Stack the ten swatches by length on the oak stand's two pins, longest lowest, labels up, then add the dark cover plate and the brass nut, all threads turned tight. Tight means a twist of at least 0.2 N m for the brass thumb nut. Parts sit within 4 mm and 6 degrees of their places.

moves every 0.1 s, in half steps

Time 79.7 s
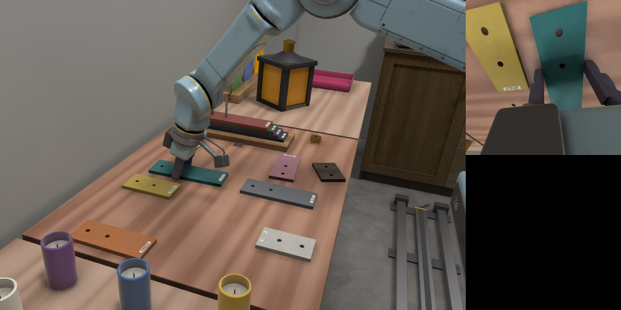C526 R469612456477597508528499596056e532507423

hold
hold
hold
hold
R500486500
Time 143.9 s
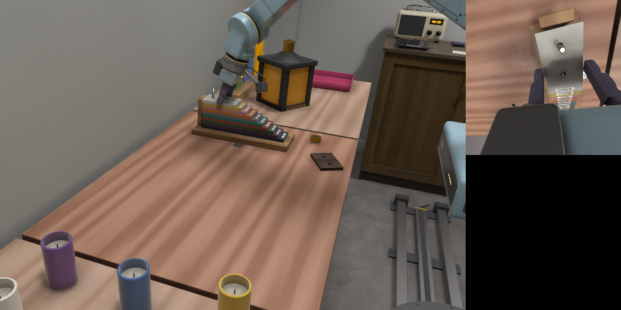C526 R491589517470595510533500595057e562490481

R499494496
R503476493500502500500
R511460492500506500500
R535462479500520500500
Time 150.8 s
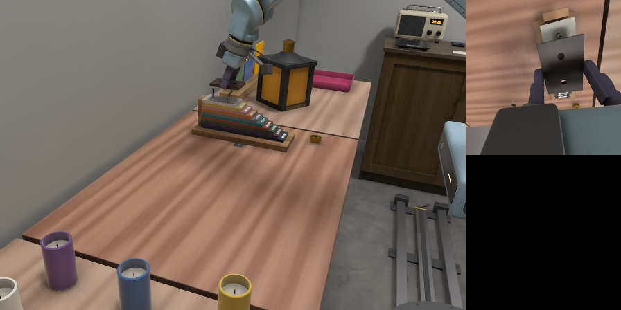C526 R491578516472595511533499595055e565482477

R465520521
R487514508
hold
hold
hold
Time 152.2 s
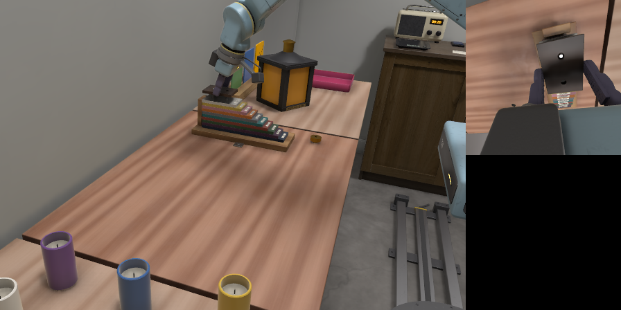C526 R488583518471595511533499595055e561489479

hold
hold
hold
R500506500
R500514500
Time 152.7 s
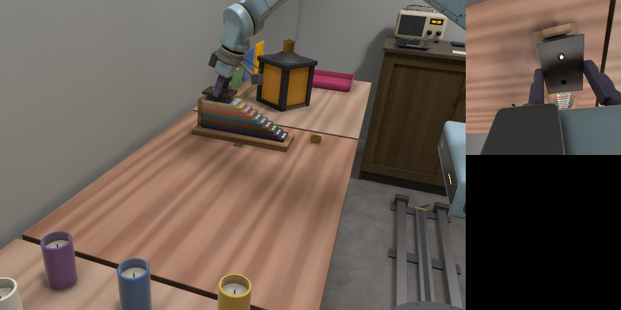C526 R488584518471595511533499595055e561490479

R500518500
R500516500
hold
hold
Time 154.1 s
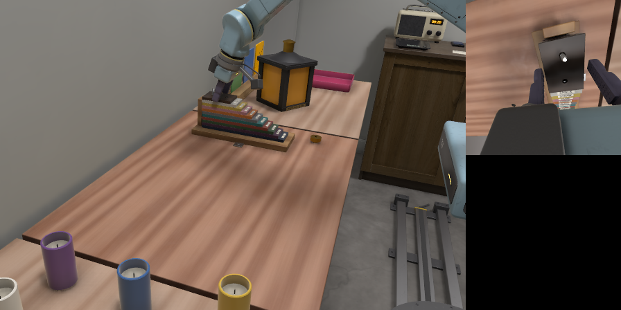C526 R488587517471595511533499595062e560491480

R514462497500498498500
R550464495497490494500
R586478490496482489500
R604496489495478487500
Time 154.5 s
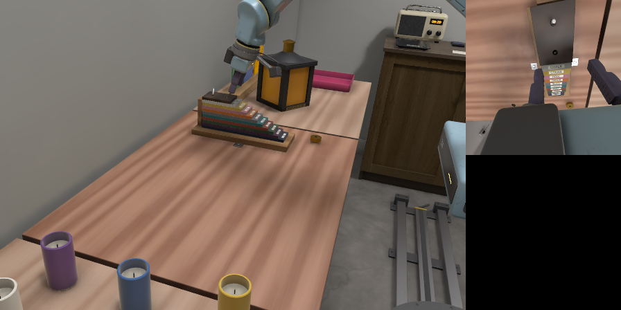C526 R501580516476597507524499597062e567481480

R607512486497478486500
R610520488497478486500
R610522488497476484500
R608524488497476484500
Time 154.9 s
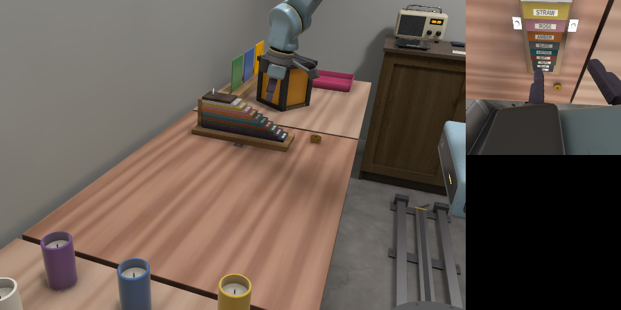C526 R525585513486599501506500600062e576473485

R608530488499478486500
R604534491499478486500
R600542490499480486500
R590558492500482488500
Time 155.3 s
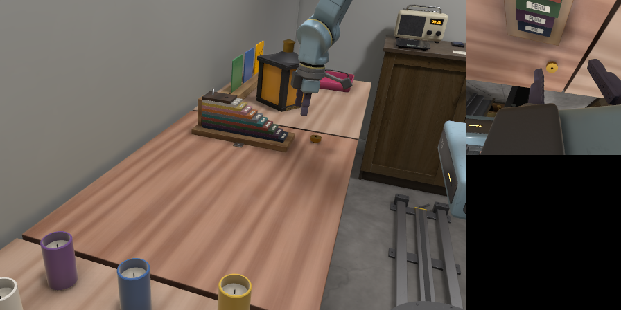C526 R548593511495600500491500600062e581470490

R574568492500484490500
R548564495501490492500
R522550498
R508528499
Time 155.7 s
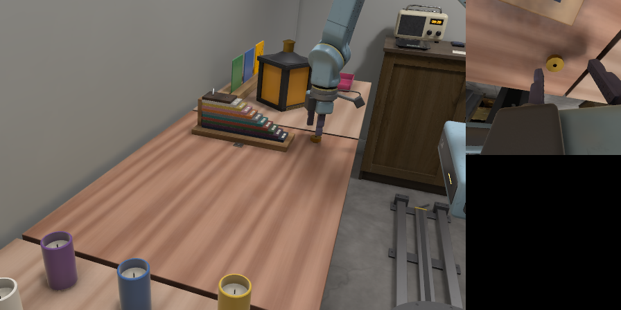C526 R557606510500600500484500599062e577477495

R502510500500500500500
hold
hold
hold
R502504502
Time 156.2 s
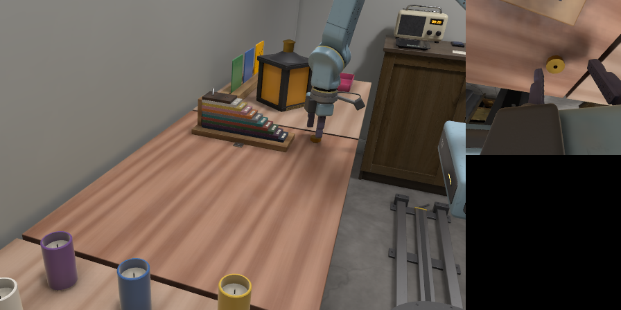C526 R557606510500600500484500599062e577478496

R503508504
R503510504
R500512502
R500512500
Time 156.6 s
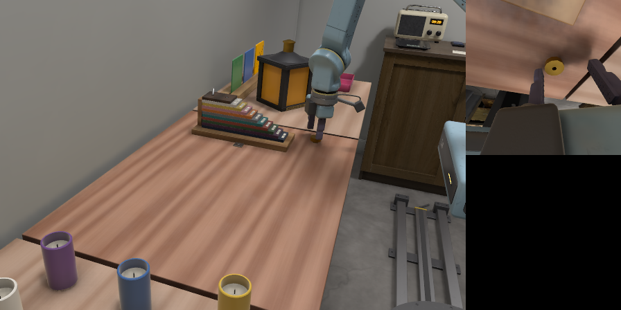C526 R557608510500600500484500599062e576480497

R500512500
R500510502
R500512502
R500512502
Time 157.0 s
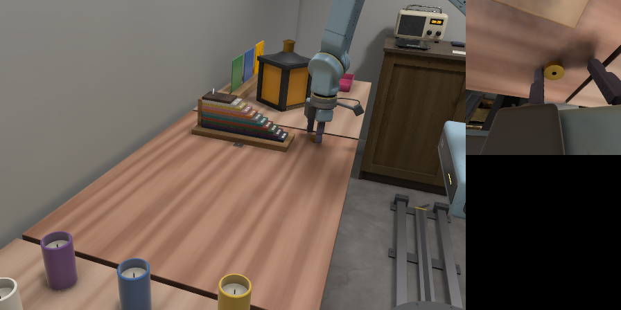C526 R557611511500600500484500599062e575482498

hold
hold
hold
R500500498500500500460
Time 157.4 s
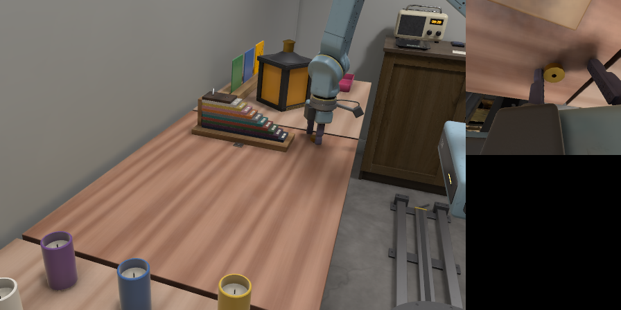C526 R557612511500600500484500599062e575482499

hold
R500500500
hold
hold
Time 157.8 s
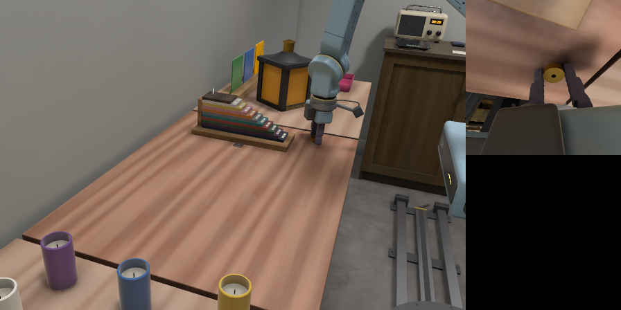C526 R557612511500600500484500599029e575482499

hold
hold
hold
R500500500500500500490
hold
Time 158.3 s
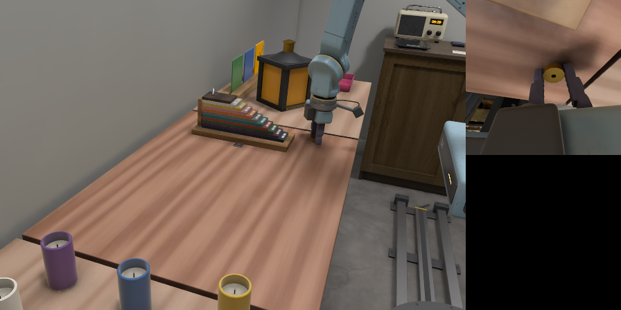C526 R557612511500600500484500599029e575482499

hold
hold
hold
R500484500
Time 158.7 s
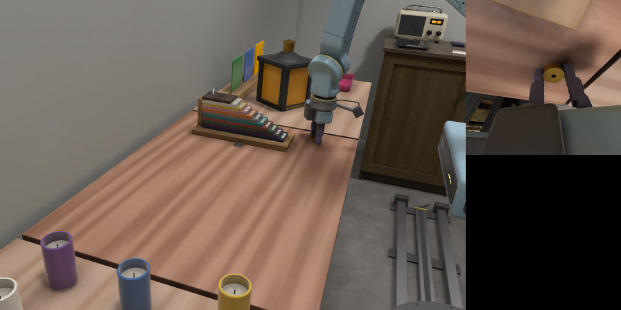C526 R557612511500600500484500599029e575482499

R500462500
R498436500
R492416501
R484404503
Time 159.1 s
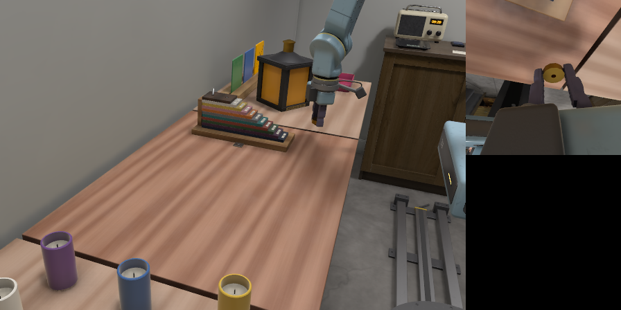C526 R556597511500600500485500599029e581473494

R472402505e535442449
R453410509e522460451
R433426510e506482466
R417450515e485506484
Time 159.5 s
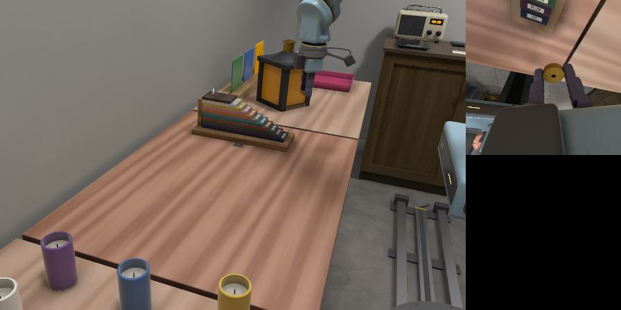C526 R547580512500600500485500599029e586464484

R403472516e466526494
R397490517e454542502
R395500517
R397504517
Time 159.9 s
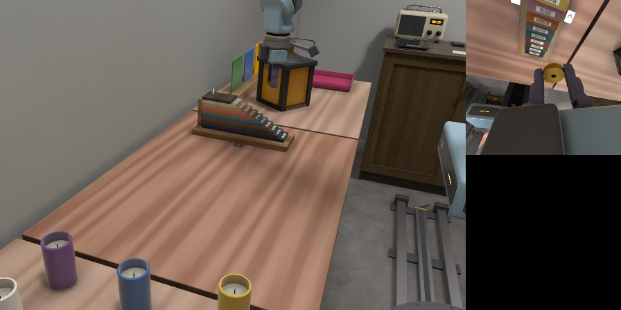C526 R522576517500600500484500599029e577472484

R397504517
R397502517
R398502519
R404504518
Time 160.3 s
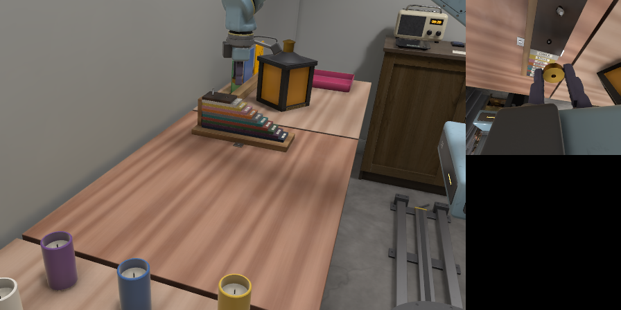C526 R500577520500600500484500599029e565487486

R415504516
R435508512
R457516508
R478512504
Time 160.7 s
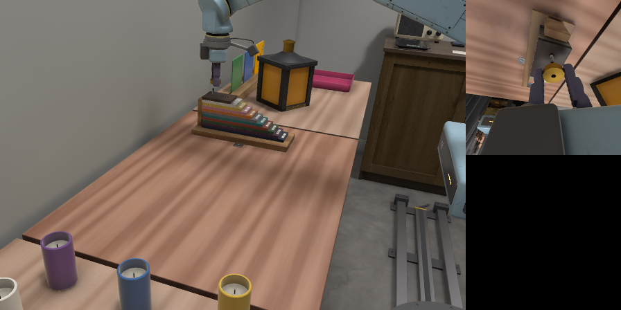C526 R487579522500600500484500599029e557503489

R492504501
hold
hold
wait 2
R500502500
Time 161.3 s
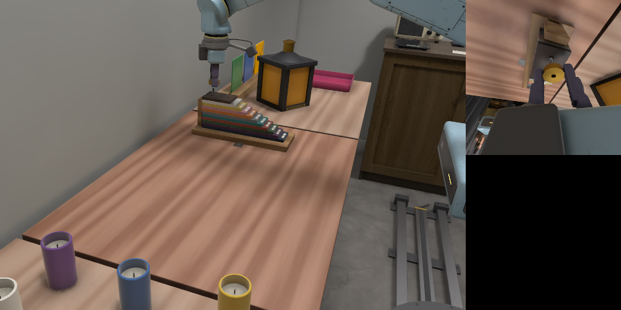C526 R487579522500600500484500599029e557505489

R498506498
R498510498
R498512498
R500512500
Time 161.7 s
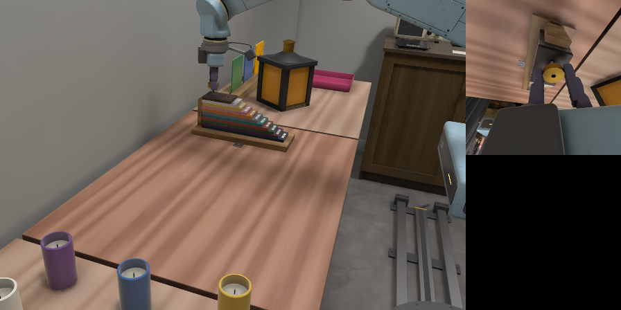C526 R486581522500600500484500599029e556506489

R500510500
R500510500
R500512500
R500512500
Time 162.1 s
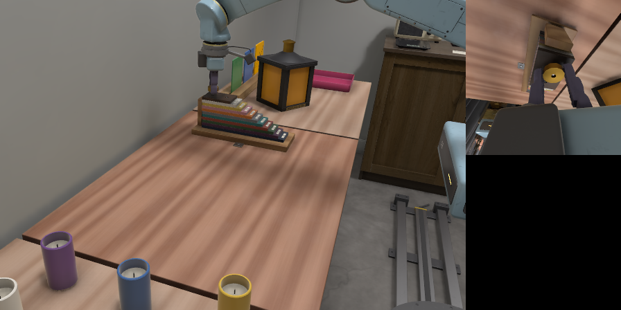C526 R486584522500600500484500599029e556507489

R500512500
R500510500
R500500500
hold
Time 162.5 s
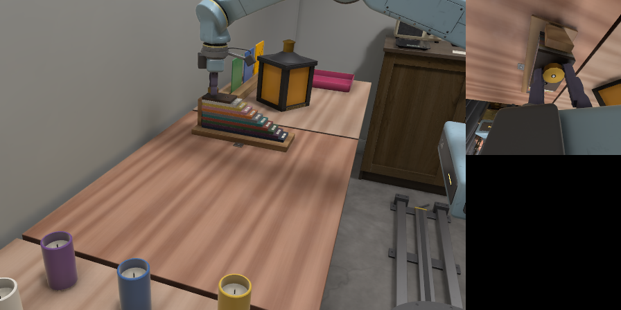C526 R486585522500600500484500599029e556508489

hold
hold
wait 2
R498500500500522500500
R494500501500548500500
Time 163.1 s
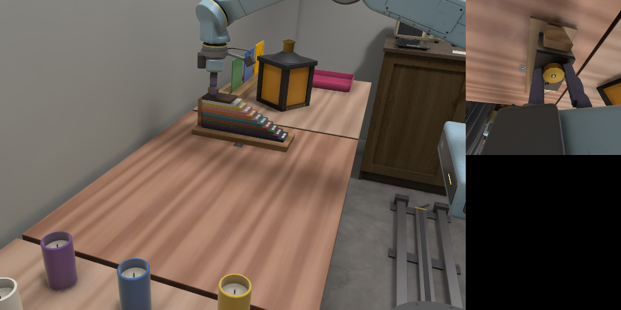C526 R486585522500600500496500600029e556508489

R492500501500574498500
R489500504500594498500
R489500506500604498500
R492502510500606500500
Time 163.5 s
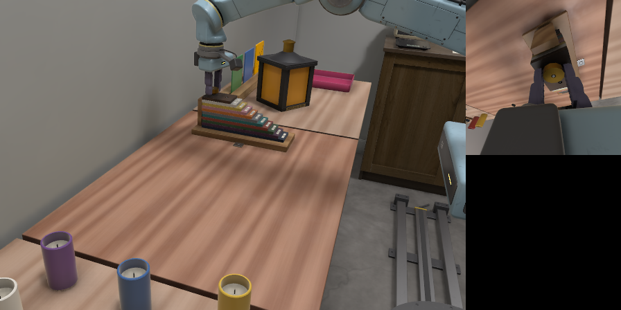C526 R484585523500600500562500579028e553512487

R492502512500608500500
R494502513500606498500
R499502514500604498500
R501502514500606500500
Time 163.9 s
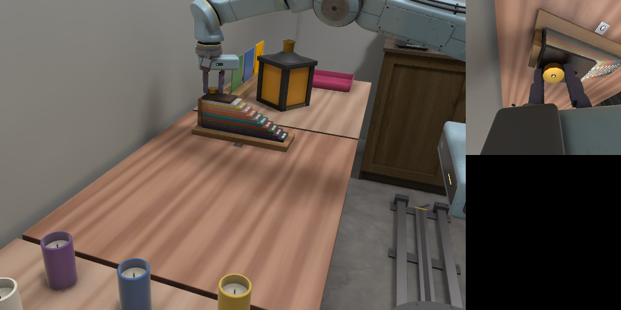C526 R482585525500600500599500511028e552518486

R505502513500606500500
R507502515500606498500
R508502513500606498500
R512502510500606498500
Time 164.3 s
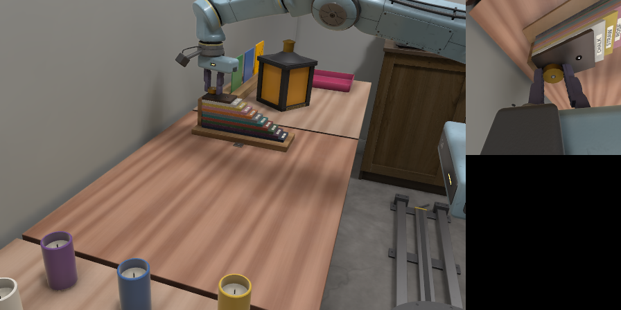C526 R483585528499600500583500445027e551520486

R512502508500608498490
R513502506500606498490
R513502504500606498500
R513502502500600498500
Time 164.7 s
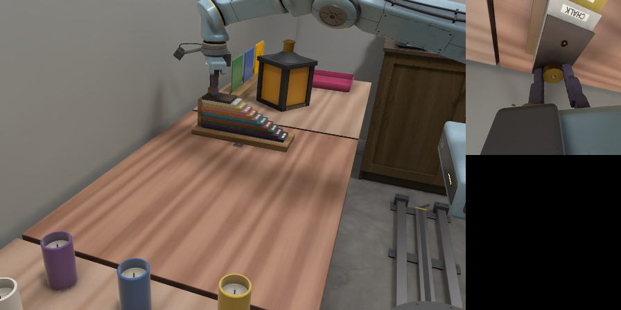C526 R486585529499600500508500400027e550518482

R512502500500584498500
R508502499500562498500
R506502499500540498500
R504502499500524498500
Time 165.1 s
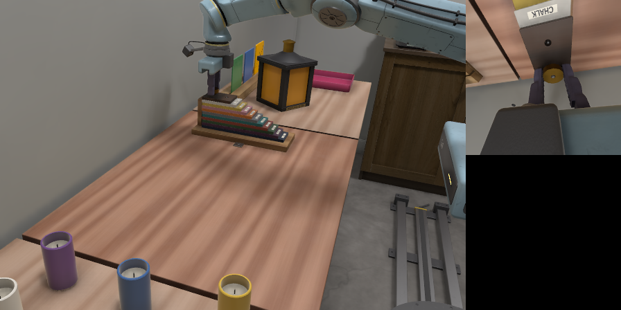C526 R487585529499600500467500406027e550518479

hold
hold
hold
R502502502500500498511
hold
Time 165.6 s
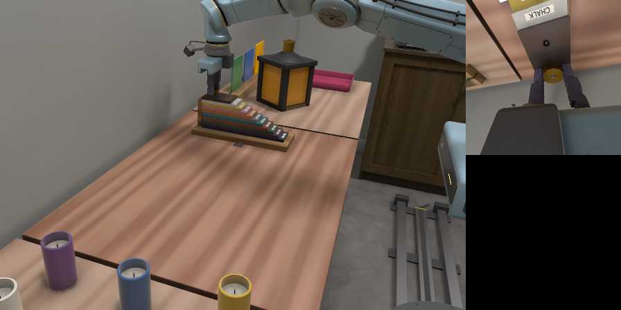C526 R487585529500600500464500407027e550518479

hold
hold
R498500502500498500500
R499500506500494500500
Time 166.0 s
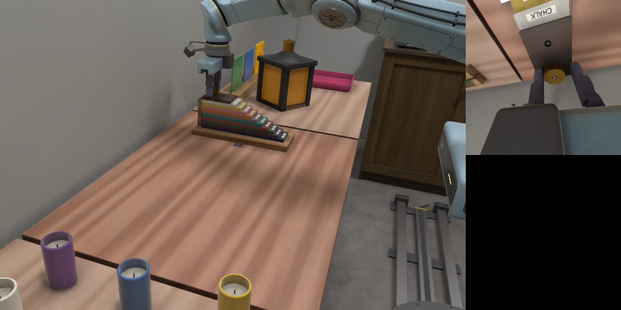C526 R487585529500600500465500406038e550519479

R499500506500480500500
R496500503498462500500
R490500502498438502500
R486500503500412502500
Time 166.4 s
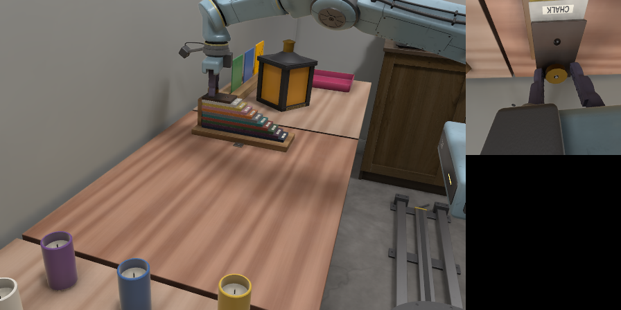C526 R486585530500600500493500400038e550519482

R484498499500396502500
R483500495500392500500
R486500490500392500500
R488500488500392500500
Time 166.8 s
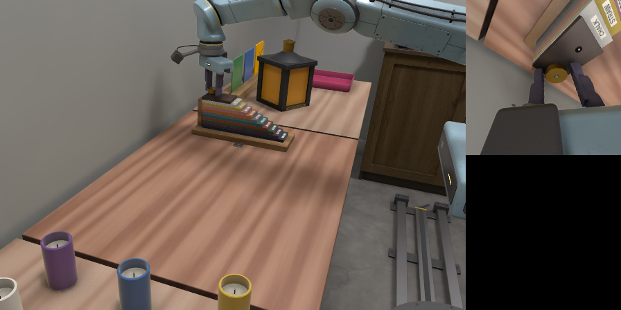C526 R483585529500600500566500425038e551521487

R489498486500390502500
R493502485500392502500
R497500486500404500500e499494492
R502500489500426500500
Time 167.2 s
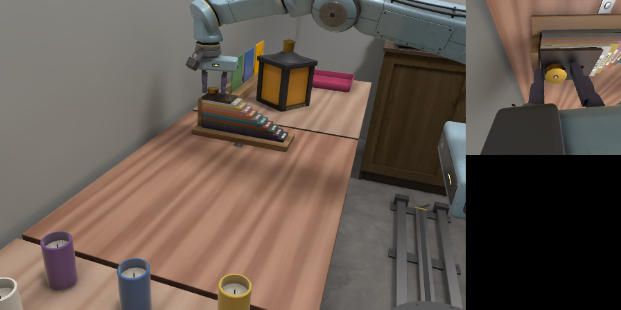C526 R482585526500600500600500495038e551521487

R505500493500454500500
R506498497500480500500
hold
hold
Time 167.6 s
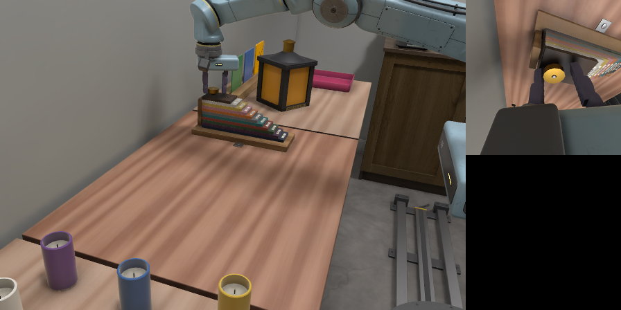C526 R482585525500600500599500516038e551518486

hold
R502500500500500500483
hold
hold
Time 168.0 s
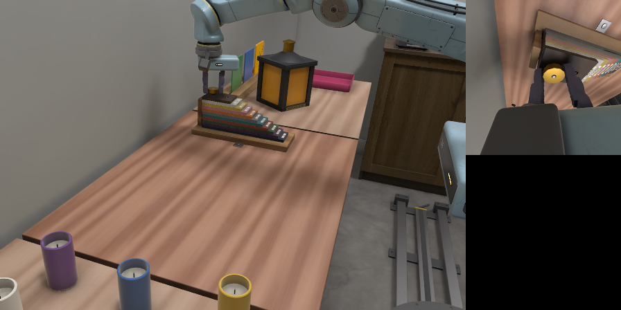C526 R482585525500600500599500516029e552518485

hold
hold
hold
R502500502500508498490
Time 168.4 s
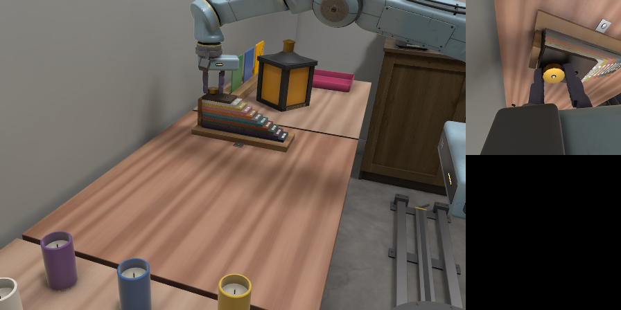C526 R482585525500600500599500516029e552518485

R500500502500522498500
R501500504500538500500
R503500506500552500500
R503500508500562498500
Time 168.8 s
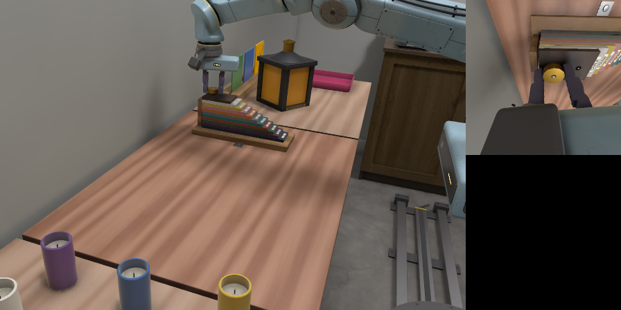C526 R482585526500600500600500490029e551519485

R503502508500564498500
R505502507500564498500
R505502507500564498500
R507502505500564498500
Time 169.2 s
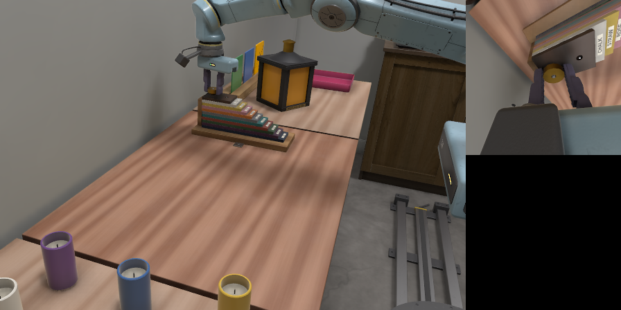C526 R483585528500600500580500440029e551520485

R507502505500564498500
R507502503500556498500
R507502503500544500500
R504502501500532500500
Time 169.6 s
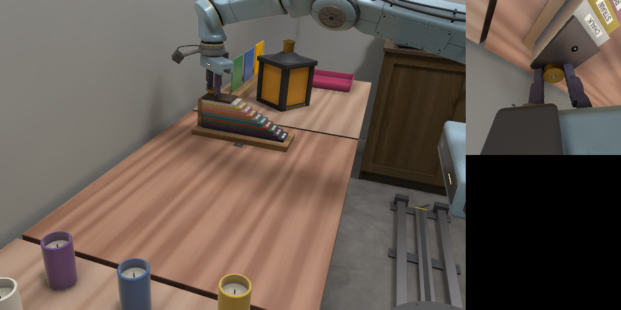C526 R484585529500600500554501416029e551520484

R504502501500522498500
R504502499500514498500
R502502500500506500500
hold
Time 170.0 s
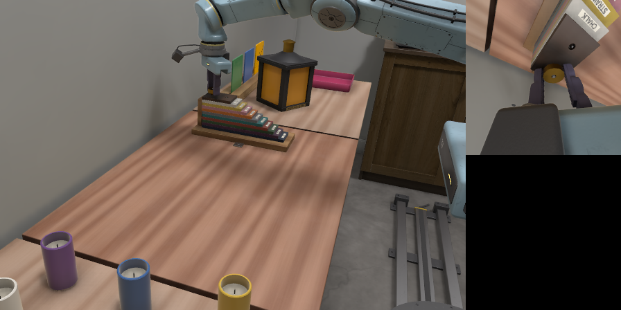C526 R484585529500600500543500410028e550520483

hold
R500502500500500500510
R500502500500498500509
R497502505500494500500
R495500505498488500500
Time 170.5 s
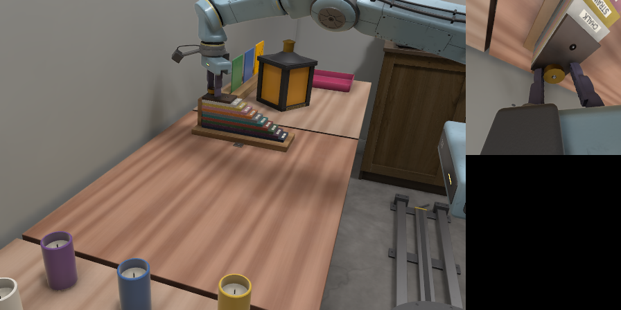C526 R484585529500600500545500411038e551520484

R494500503498470500500
R493498497500450500500
R490498492502424500500
R490500488500402502500
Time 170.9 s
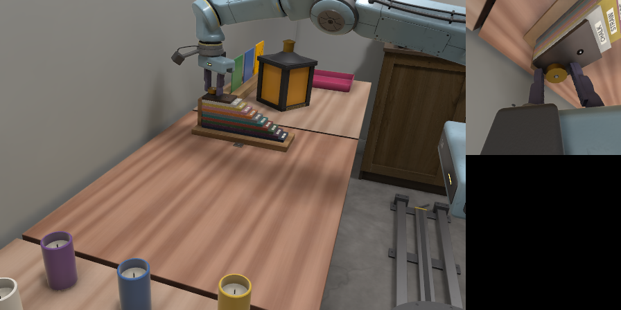C526 R483585529500600500574500433038e551522486

R491500485500392502500
R493498483500390500500
R497500482500388500500
R501500484500390500500
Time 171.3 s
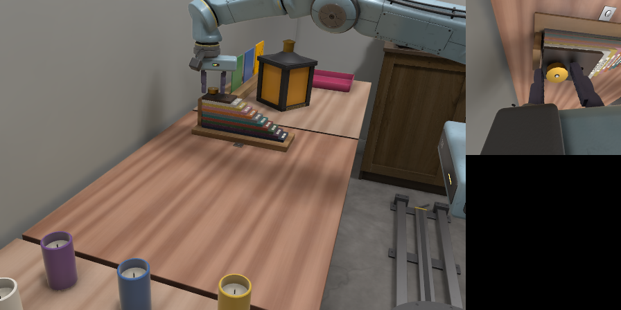C526 R481585525500600500600500509038e551520487

R505498485500392500500
R507500484500390502500
R512500488500390502500
R514498489500390500500
